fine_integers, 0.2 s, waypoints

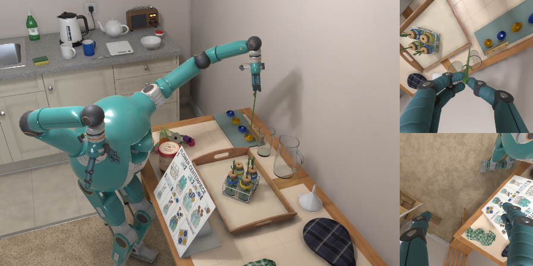R 283 -428 505, 0 0 -100, 0 100 0, 126, tips 0 -75 146, 12 74 147, -12 74 147. L 517 515 431, 20 -3 -98, -24 97 -8, 3, tips 0 9 144, 12 -12 143, -12 -10 147. Base. Camera 1044 -1218 1454, -35 72 -59, 89 46 2
28257,-42841,50538,10,31405,-1,12610,0,-7488,14559,1152,7362,14674,-1152,7362,14674,51732,51540,43144,-3736,29185,-875,297,0,944,14396,1152,-1175,14343,-1151,-953,14662,0,0,0

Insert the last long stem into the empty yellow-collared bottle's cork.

28265,-42842,50540,8,31400,7,12610,0,-7487,14560,1152,7360,14675,-1151,7360,14675,52814,46493,43226,-3009,29357,-1039,0,0,554,14221,1152,-463,14053,-1151,-942,14666,0,1,0
